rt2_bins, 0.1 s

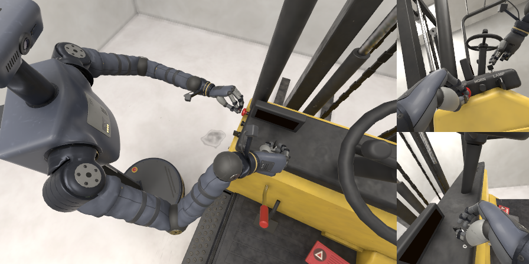R 623 -278 1208, 58 53 -62, 68 -74 0, 11, tips 16 34 124, 24 61 126, 6 60 125, -10 42 57, -22 42 51. L 606 -64 1132, 39 -77 -50, -52 26 -81, 0, tips 15 -41 123, 21 -51 126, 4 -50 124, -12 -51 122, -27 -53 109. Camera 336 -422 1766, 12 45 -89, 94 -34 -4

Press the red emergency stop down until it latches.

0 116 125 137 128 128 118 127 128 124 128 128 132 128 128 132 128 128 128 129 128 128 129 131 125 128 128 128 128 255 128 128 128 128 128 128 128 128 128 128 128 128 128 128 128
